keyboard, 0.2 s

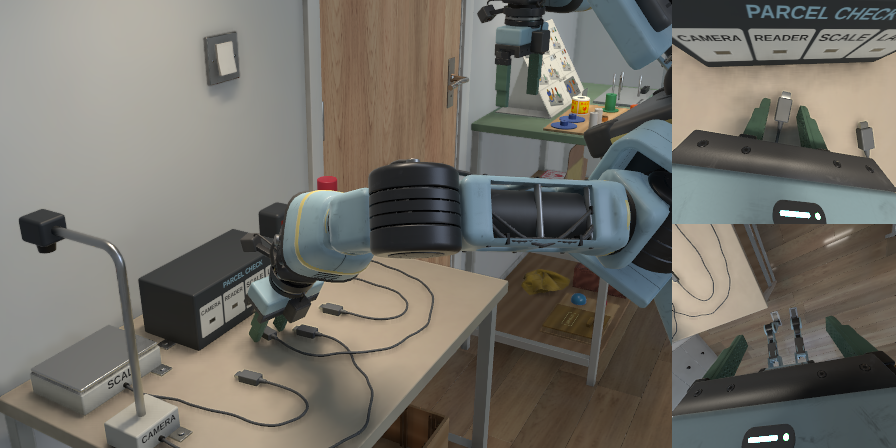R 321 299 1333, 0 100 0, 63 0 78, 110. L -121 612 1057, -34 87 37, 74 0 67, 38. Base. Camera 628, -1 38 93, 100 2 0

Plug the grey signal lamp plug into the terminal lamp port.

-
